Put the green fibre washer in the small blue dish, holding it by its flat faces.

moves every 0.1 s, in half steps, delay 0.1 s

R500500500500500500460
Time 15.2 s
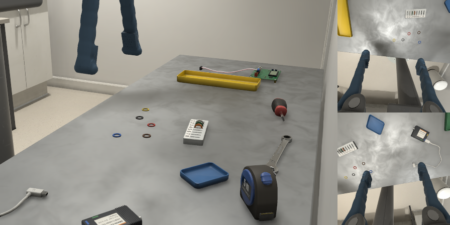C520 R480540410500600500462500407124e420473352 L491520494500600500462500407124e505475574

R506502508500498500460
R516508520502498499460
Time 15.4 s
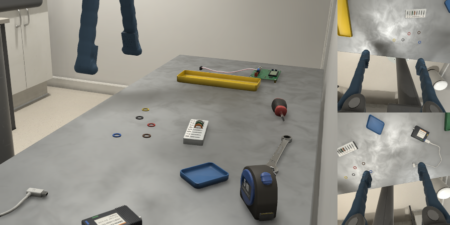C520 R480540410500600500462500407124e420473352 L491520494500600500462500407124e505475574

R533516540502494499460
R548524559504492499460
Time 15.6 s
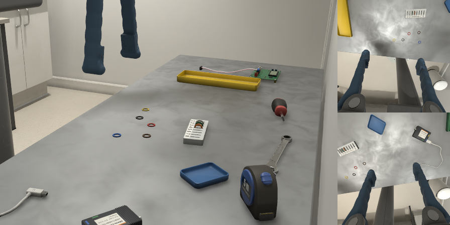C520 R482541412500600500463501407087e421473353 L491520494500600500462500407124e505475574

R563534578504490499460
R575544591506490498460
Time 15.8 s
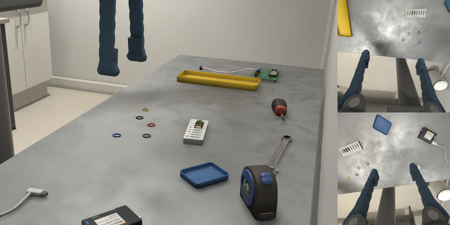C520 R486543417500600501465501406084e425474356 L491520494500600500462500407124e505475574

R582552601505490497460
R584560605505490497500
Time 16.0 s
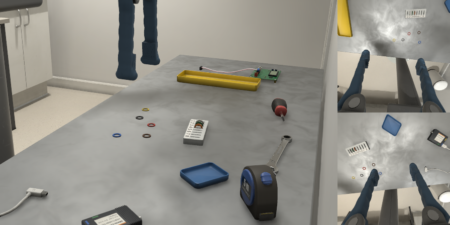C520 R492546424500600503468503405084e432476361 L491520494500600500462500407124e505475574

R584564605505490497500
R584568605505490497460
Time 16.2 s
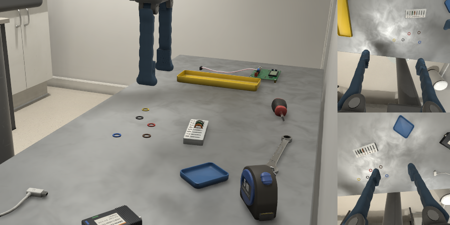C520 R499551433500600504471504404063e440479367 L491520494500600500462500407124e505475574

R582574601505492497460e570560595
R580580598507490495473
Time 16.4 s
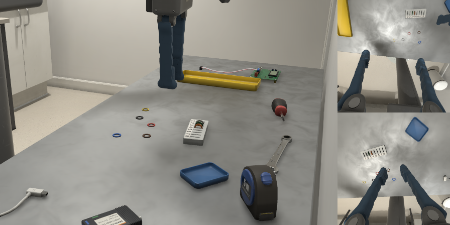C520 R506557441500600505474505404030e447483375 L491520494500600500462500407124e505475574

R570584588507490495500
R560584573507490495500
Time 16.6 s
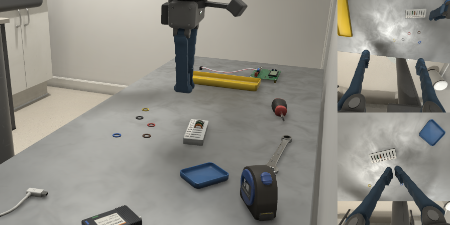C520 R510561447500600506475506403006e452488383 L491520494500600500462500407124e505475574

R542576551505492497500
R527564532504492495500
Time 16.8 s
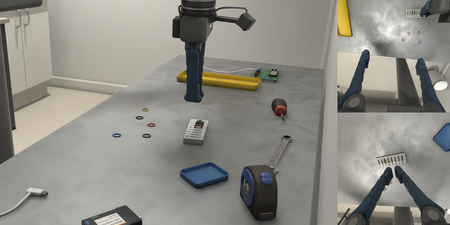C520 R517570455500600509479509403006e456493391 L491520494500600500462500407124e505475574

R513544515
hold
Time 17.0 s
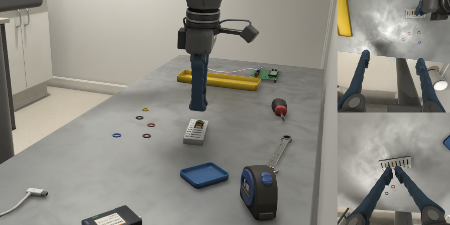C520 R519575458501600510481510402006e457496395 L491520494500600500462500407124e505475574

hold
hold
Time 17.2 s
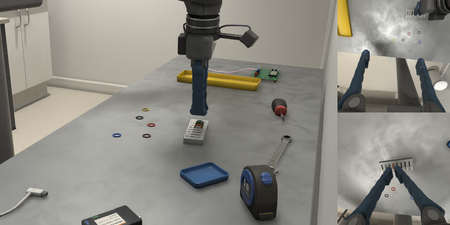C520 R519577458502599510482510402006e457498396 L491520494500600500462500407124e505475574

R502500499500500500500
hold
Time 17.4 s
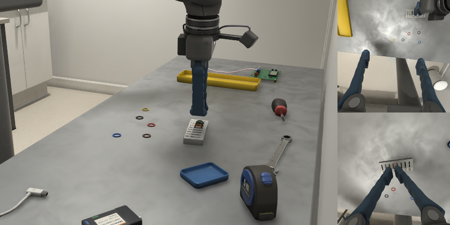C520 R519577458502599510482510402006e457498395 L491520494500600500462500407124e505475574

R501500502
hold
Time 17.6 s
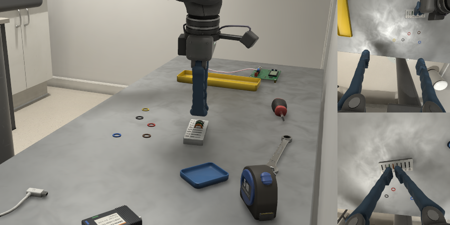C520 R519577458502599510482510402006e457498395 L491520494500600500462500407124e505475574

R501504502
R503522501
